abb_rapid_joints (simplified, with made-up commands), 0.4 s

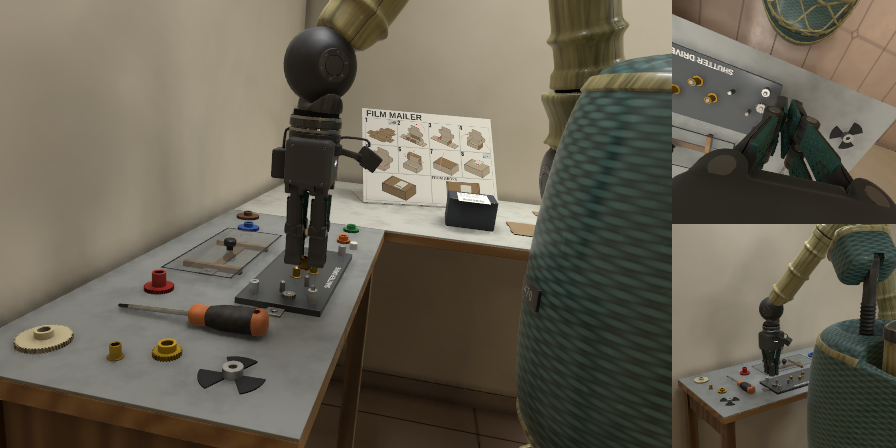R joints 167 -4 26 132 -4 -36 32, 484 -21 95, 0 0 -100, 3 100 0, 4. Torso joints 449. Base. Camera 405 589 293, 7 -97 -25, -99 -9 9
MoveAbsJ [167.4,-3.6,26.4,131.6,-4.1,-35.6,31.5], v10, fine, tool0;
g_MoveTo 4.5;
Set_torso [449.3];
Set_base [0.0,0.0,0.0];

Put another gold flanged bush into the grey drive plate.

MoveAbsJ [167.0,0.6,17.9,134.8,-8.8,-33.5,26.5], v300, fine, tool0;
g_MoveTo 0.0;
Set_base [-0.1,0.0,0.0];
